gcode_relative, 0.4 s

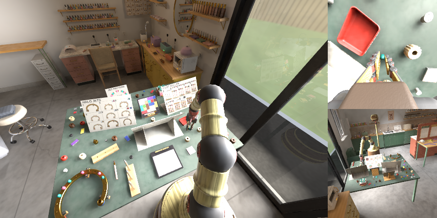R 551 -328 22, 0 0 -100, -72 -70 0, 15. Base. Camera 53 154 950, 64 -28 -72, -41 -91 0

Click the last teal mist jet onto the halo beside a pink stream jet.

G91 G1 X0.5 Y0.4 Z2.0 A0.0 B0.0 C0.0 S0.0
